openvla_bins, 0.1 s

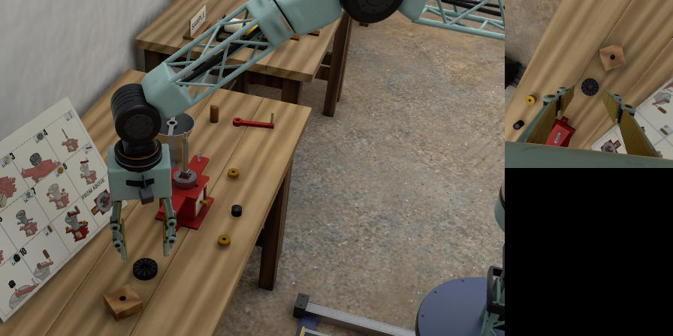R -230 166 1402, -5 78 62, -99 6 -16, 76. Camera 1078, 6 -79 -61

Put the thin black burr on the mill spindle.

128 129 128 128 128 128 111
